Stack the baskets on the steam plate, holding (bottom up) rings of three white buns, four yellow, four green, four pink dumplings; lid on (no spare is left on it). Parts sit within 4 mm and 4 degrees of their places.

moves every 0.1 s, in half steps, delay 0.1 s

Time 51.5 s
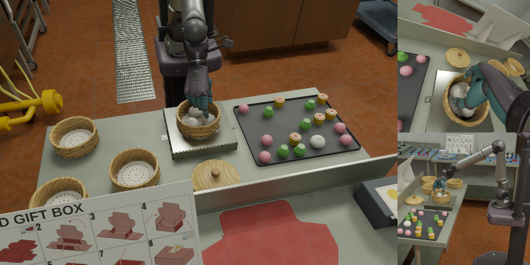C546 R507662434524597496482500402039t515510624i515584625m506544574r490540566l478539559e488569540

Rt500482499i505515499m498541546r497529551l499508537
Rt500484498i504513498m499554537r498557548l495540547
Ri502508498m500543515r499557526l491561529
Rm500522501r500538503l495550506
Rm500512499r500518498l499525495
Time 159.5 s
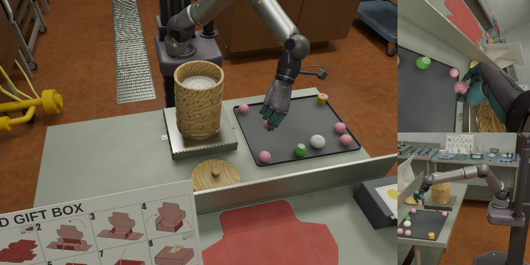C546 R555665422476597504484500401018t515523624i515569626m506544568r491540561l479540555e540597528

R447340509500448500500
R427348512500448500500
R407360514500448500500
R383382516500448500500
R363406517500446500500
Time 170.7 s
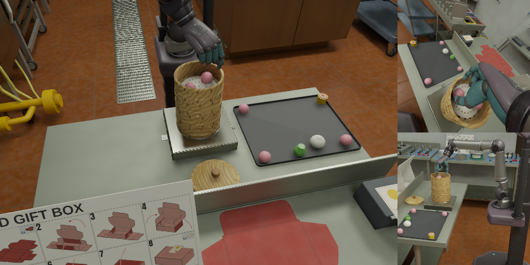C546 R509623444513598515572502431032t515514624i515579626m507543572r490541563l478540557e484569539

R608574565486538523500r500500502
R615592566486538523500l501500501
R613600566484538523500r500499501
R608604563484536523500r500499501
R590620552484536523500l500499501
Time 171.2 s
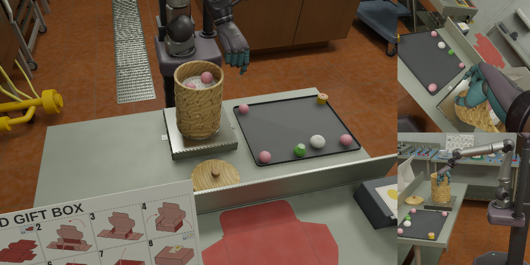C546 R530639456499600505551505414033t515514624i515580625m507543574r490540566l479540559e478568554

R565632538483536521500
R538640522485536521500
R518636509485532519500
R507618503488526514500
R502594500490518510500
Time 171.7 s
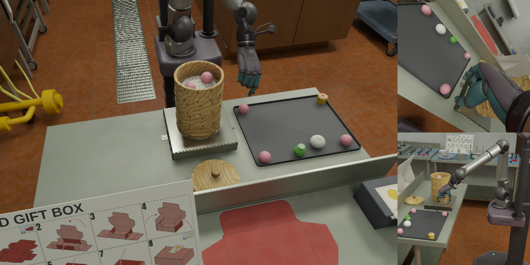C546 R541666462483599497528502404033t515514624i515580625m507543574r490540566l479539560e485568546

R498558500495512505500e547510478
hold
R496508501
hold
hold
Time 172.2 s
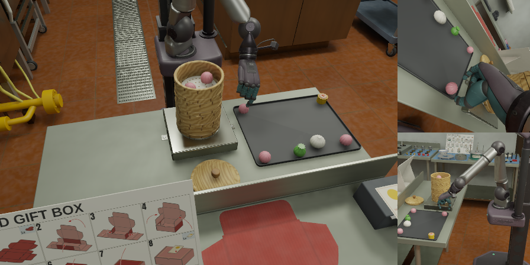C546 R541676462480598496521500402033t515514624i515580625m507543574r490540566l479539560e494570541

hold
R498520500
R498542502
R498556502
R498552500
R498534500
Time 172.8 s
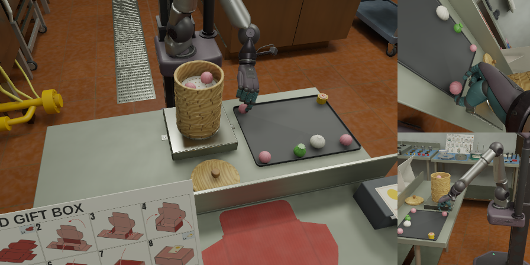C546 R541682462480598496521500402033t515514624i515580625m507543574r490540566l479539560e498571539

hold
hold
hold
R498500502
hold
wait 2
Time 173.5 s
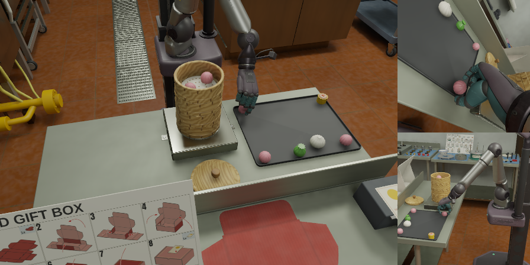C546 R541686462480598496521500402033t515514624i515580625m507543574r490540566l479539560e501572537

Rt500512500i500488500
hold
Rt500511500i500492500
Rt500499500
Rt500503499i501494499m500500499r500500499l500500499
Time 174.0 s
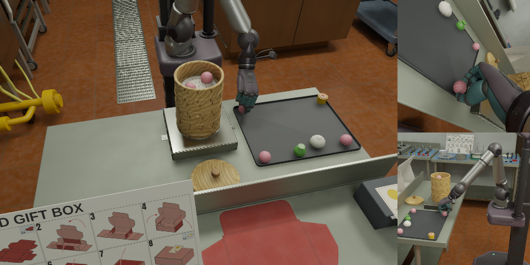C546 R541686462480598496521500402019t515523625i515571626m507543574r490540566l479539560e501572537

Ri501493499m500500497r500500497l501500497
Rt501506499i501493499
Rm500500497r500500497l501500497
Rm500500497r500500497
Rt500507499i500495499m500500497l500501498
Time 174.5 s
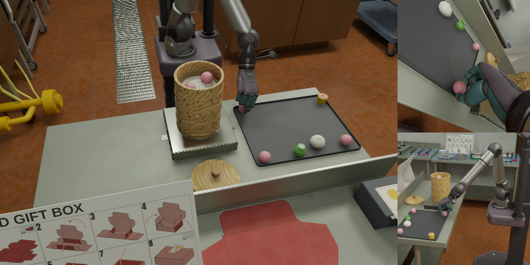C546 R541686462480598496521500402019t515522625i515568626m507543570r491540562l479539556e501572537

Rr499501498
hold
R498492500
R496466501
R496432501500502500500
R494392499500514500500
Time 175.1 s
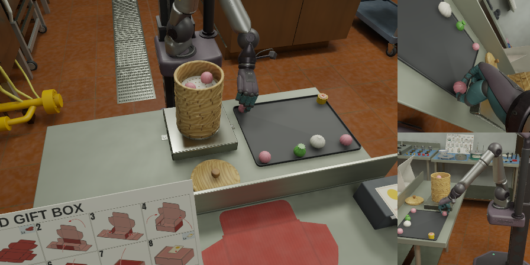C546 R541685462480598496521500402017t515523624i515568626m507543568r490540560l479540555e500572538

R489364498500526500500
R483346495500538500500
R476342492500544500500
R465342488500546500500
R455344483500546500500
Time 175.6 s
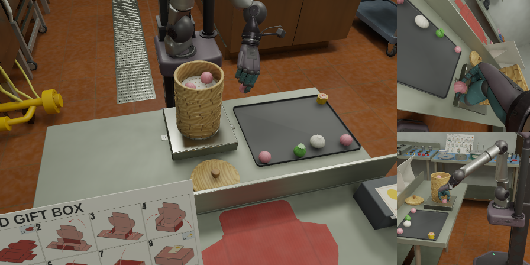C546 R539658461479598499503500400017t515524624i515568626m507543568r490540560l479540555e489569545

R439350476500546500500
R424360470502546502500
R404378462500546502500
R387396454500546500500t501504499m500501499r500501499
R372420449500546500500
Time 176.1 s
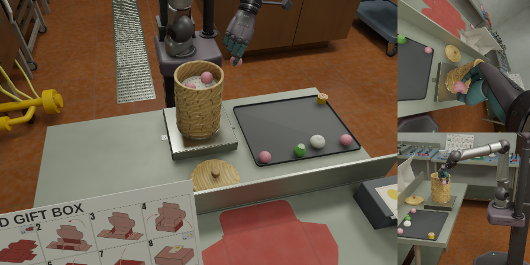C546 R527629456480598506471500404017t515524624i515568626m507543568r490540560l479540555e485568547

R361444445500546500500
R363486444500544502500
R372528449500542502500
R404566462500532502500
R435586477
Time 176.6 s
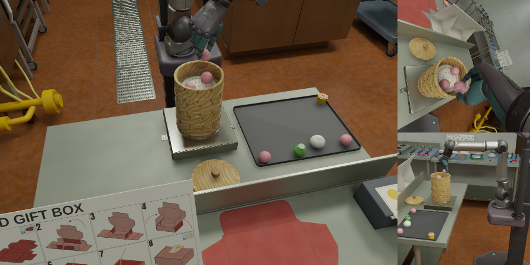C546 R500620445483598512442500419017t515524624i515568626m507544567r490541560l479540555e487569544

R466586490
R483570497
R494544499
R496522501
hold
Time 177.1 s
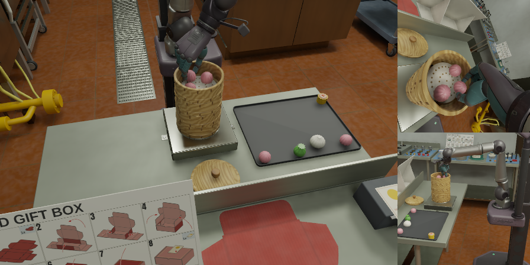C546 R492635441484598514435500424017t515524624i515568626m507544567r490541560l479540555e488569540

hold
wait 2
R498500502t500502500i500497500
Rt499500500i500499500
Rt500498500i500502500
R500492502t500496500i500504500
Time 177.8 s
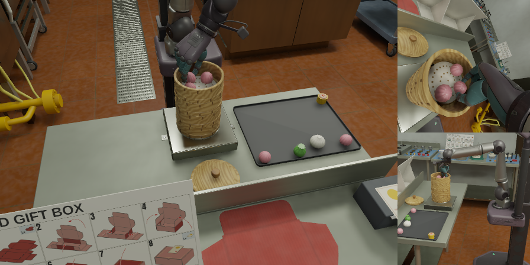C546 R492636441484598514435500424018t515523624i515568626m507544567r490541560l479540555e488569540

R509462494t500490500i500512500m500500502r500500502l500500501
R526430485498500498500m500499504r500499503l500499502
R559420464495502495500t500495500i500506499m500499505r500498503l500499504
R594430443492502489500m499500504r500499503
R621460425489502486500m499500503
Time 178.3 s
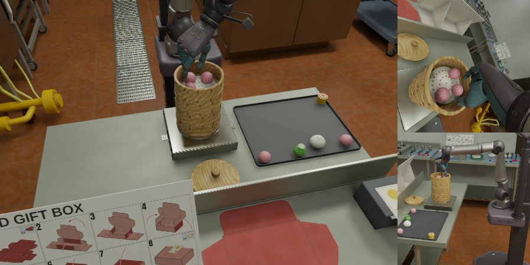C546 R496628439485598513435500424033t515513624i515580626m507543571r490540562l478539557e490570539

R634486416487502484500r500500502l501500501
R637508414485502484500m500500501r500500502
R637520414483502483500
R634538416483502483500
R627558422483502483500
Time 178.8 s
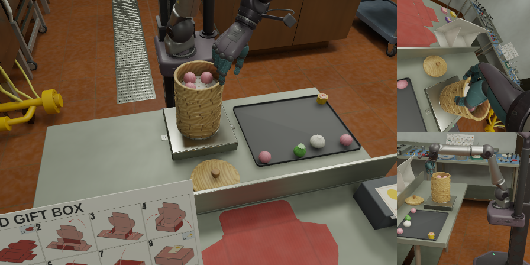C546 R523625422495600504434500425033t515513624i515580625m506543574r490540566l479539559e504577523

R610590431485500482500
R592616444485500482500
R568640458485502482500
R548652472483502483500
R528654483485502482500
